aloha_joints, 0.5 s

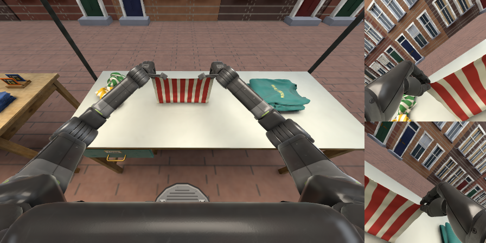R joints 55 27 -50 81 9 -53 50, 696 -171 1025, 50 0 -87, 87 0 50, 0, tips 14 40 125, 21 52 126, 2 49 126, -12 47 122, -28 49 109. L joints 57 27 -52 80 9 -53 51, 698 166 1027, 50 0 -87, -87 1 -50, 0, tips 15 -39 125, 20 -52 126, 5 -49 125, -12 -47 122, -28 -49 109. Torso joints 364. Base. Head 0 54. Camera 69 0 1446, 58 0 -81, 0 -100 0
[0.987, 0.469, -0.911, 1.400, 0.161, -0.919, 0.884, 0.00, 0.015, -0.039, 0.125, 0.020, -0.052, 0.126, 0.005, -0.049, 0.125, -0.012, -0.047, 0.122, -0.028, -0.049, 0.109, 0.963, 0.465, -0.874, 1.408, 0.150, -0.926, 0.864, 0.00, 0.014, 0.040, 0.125, 0.021, 0.052, 0.126, 0.002, 0.049, 0.126, -0.012, 0.047, 0.122, -0.028, 0.049, 0.109, 0.364, 0.000, 0.000, 0.000, 0.001, 0.942]

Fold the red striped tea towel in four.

[0.825, 0.540, -0.915, 1.575, 0.007, -0.928, 1.011, 0.00, 0.019, -0.072, 0.109, 0.019, -0.032, 0.117, 0.005, -0.042, 0.121, -0.012, -0.047, 0.122, -0.028, -0.049, 0.109, 0.798, 0.535, -0.877, 1.585, 0.001, -0.934, 0.990, 0.00, 0.019, 0.073, 0.109, 0.019, 0.033, 0.118, 0.004, 0.039, 0.121, -0.012, 0.047, 0.122, -0.028, 0.050, 0.109, 0.364, 0.000, 0.000, 0.000, -0.001, 0.941]
